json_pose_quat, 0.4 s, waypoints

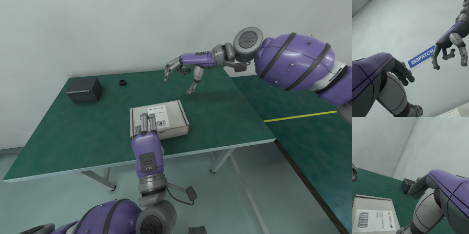R 538 -78 190, 0 47 -88, 39 81 43, 72, tips 15 3 124, 24 90 125, 6 90 125, -10 40 66. L 402 23 146, 92 2 -39, -38 -10 -92, 50, tips 15 -14 124, 24 -79 126, 7 -79 125, -10 -40 66. Base. Camera 177 -12 457, 63 -10 -77, -16 -99 0
{"right": {"position": [0.538, -0.078, 0.190], "rotation": [0.048, -0.195, -0.951, -0.237], "gripper": 0.072, "thumb": [0.015, 0.003, 0.124], "index": [0.024, 0.090, 0.125], "middle": [0.006, 0.090, 0.125], "ring": [-0.010, 0.040, 0.066]}, "left": {"position": [0.402, 0.023, 0.146], "rotation": [0.376, -0.622, 0.553, -0.407], "gripper": 0.050, "thumb": [0.015, -0.014, 0.124], "index": [0.024, -0.079, 0.126], "middle": [0.007, -0.079, 0.125], "ring": [-0.010, -0.040, 0.066]}, "base": [0.000, 0.000, 0.000]}

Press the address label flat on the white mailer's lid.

{"done": true}
